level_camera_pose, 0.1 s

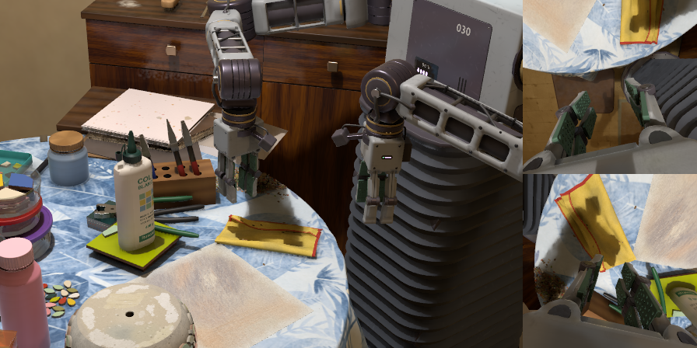R -21 793 1333, 0 100 1, -83 1 -56, 34. L 226 738 1193, -1 100 0, -8 0 100, 61. Camera 1659, 2 50 87, 100 -3 0
R495698583500600501417501444034 L557685548499600500492500600061

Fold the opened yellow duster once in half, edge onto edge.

R494699582501600501410501457034 L557685548500600499492501600060
